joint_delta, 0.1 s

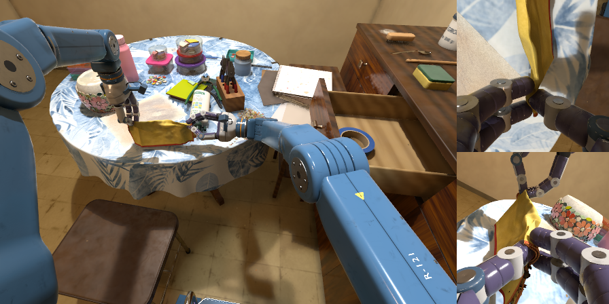R joints 99 -20 43 102 -72 -67, 662 208 860, 3 100 -7, 85 1 52, 0, tips 0 -6 147, 12 5 148, -12 6 148. L joints 131 20 60 -14 -68 -4, 641 402 871, 0 1 -100, -99 -12 -1, 0, tips 0 6 143, 12 -7 146, -12 -7 145. Torso joints 560. Head 9 47. Camera 154 12 1320, 66 10 -74, 15 -99 0

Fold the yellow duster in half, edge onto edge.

Rt500519490i500485493m500485493 Lt500491496i500510496m500507497 E499500
